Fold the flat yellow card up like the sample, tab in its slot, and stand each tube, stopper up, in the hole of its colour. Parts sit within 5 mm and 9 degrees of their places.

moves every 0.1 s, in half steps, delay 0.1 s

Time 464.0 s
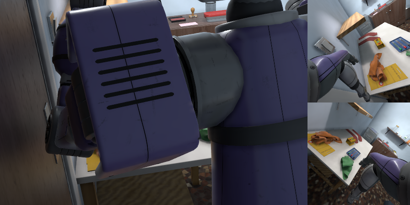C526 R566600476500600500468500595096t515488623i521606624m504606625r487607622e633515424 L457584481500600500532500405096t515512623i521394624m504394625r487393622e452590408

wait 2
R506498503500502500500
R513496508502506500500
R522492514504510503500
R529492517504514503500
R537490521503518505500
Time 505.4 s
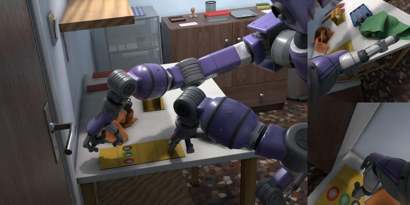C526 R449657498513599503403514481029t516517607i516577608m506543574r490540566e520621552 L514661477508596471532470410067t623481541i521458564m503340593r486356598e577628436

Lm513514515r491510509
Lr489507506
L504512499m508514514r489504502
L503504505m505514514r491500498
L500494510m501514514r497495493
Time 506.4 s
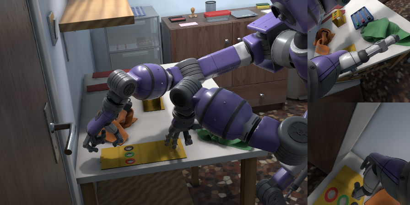C526 R449657497513599503403514481029t516517607i516578608m506543574r490540566e520620552 L513654480511594468530466411059t623481541i521458564m499355610r482354596e573622440

L479498490500506500500m506492493e491478504
L481512490500504500500m506495495e495488503
L489524492m503498498r500501500
L497532493m501497496
L502536488m501496495
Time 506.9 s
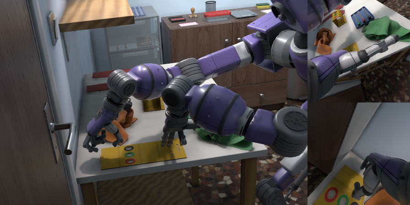C526 R449657497513599503403514481029t516517607i516578608m506543574r490540566e520621552 L509656478510594468527466410063t623481541i521458564m504348604r482355598e572620440

L505530485
L505526485m501496494
L505528487m500495492
L504522491m500496493
Lr501501502
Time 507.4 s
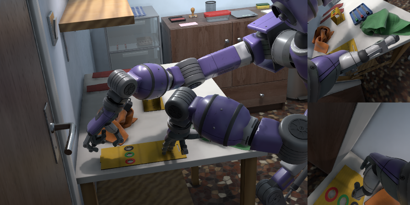C526 R449657497513599503403514481029t516517607i516578608m506543574r490540566e520621552 L510662475508595470528469409068t623481541i521458564m505338590r482354595e575623438

Lm499501502r501505507
L502512500m499504506r501505507
Lm498507511r501506508
R496506501500502500500 Lm498512516r501509510
R494514501500504500500 Lm498512516r501508509
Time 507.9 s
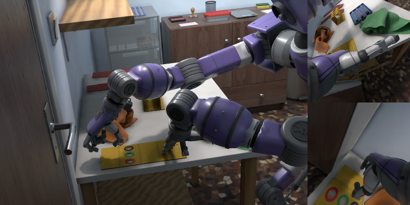C526 R449657498513599503403514481029t516517607i516578608m506543574r490540566e520621552 L510662475508595471528470409068t623481541i521458564m505338591r482354596e575623437

R491522502500506502500 Lm498512516r501502503
R489526502500508502500 Lm499513515r501499498
R491526502500508502500 L503516494489500494500m499513515r501495493
R494526501 Lr502495493
R498524502 Lm500513515
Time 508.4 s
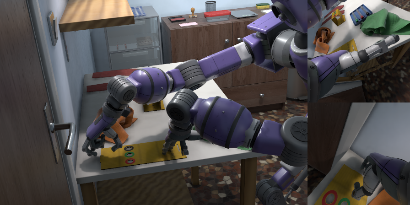C526 R448662498512599502402512487029t516517607i516578608m506543574r490540566e521622551 L510662475507596472528471408066t623481541i521458564m504341594r482355597e575623437

R502522500500502500500 Lm501513515r500502502
R510512500 Lm502513515r499504505
R516506503
R518502503 Lm503513515
R514498503 Lm503513515
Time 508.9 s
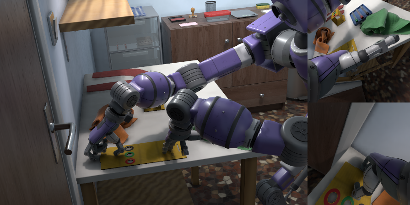C526 R450666499511599501401511488029t516517607i516578607m506543574r490540566e522627554 L510662475507596472527471408066t623481541i521458564m504340594r483354596e575623437

R510490500i500498500 Lm503513515r499502502
R508480501 Lr499502503
R506468499i500495499 Lm501513515r498503504
R508460500i500494499 Lm499513515
R514450499501500496500i500493499e493474505 Lm497513515
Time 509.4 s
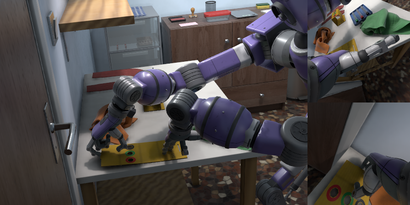C526 R452660499512599501401512488030t516517607i516581608m506543574r490540566e521625555 L510661475507596472527471408066t623481541i521458564m507341595r482356598e575623437

R520438502501500492500i501493499 Lm494513515r498501501
R530436504502498490500 Lm492513514r499500500
R540438503502498488500i501492499 Lm489514514r499499498
R550444505503500484500i501492498 Lm487514514r500496495
R556450504503500482500i501491498 Lr501496493
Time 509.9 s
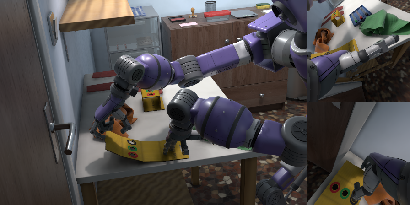C526 R460644500519598502403519488028t516517607i516577608m506543574r490540566e519618556 L510661475507596472526472408065t623481541i521458564m505343597r481356598e575623437

R558454507503500482500i500501500 Lm488512512r502498497
R562464507501500482500i499504501e496488511 Lm490510511r501501501
R555482508i499505501e494494523 Lm492509510r500502503
R548498507e494500529 Lm499508510r500502503
R534512504502500502500e498506530 Lm507510512
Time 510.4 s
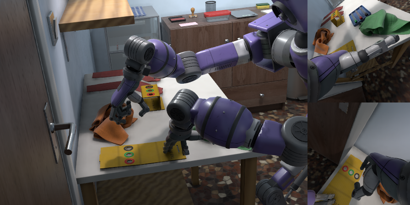C526 R475635502530595503405530489028t516517607i516576607m506543574r490540566e518617561 L510662475507596472526471408066t623481541i521458564m497342595r482354596e575624437

R520518504501500506500e499508526 Lm513511513
R508516501e499506516 Lm514513514
Lm514513514
Lm514514514
Lm512513513
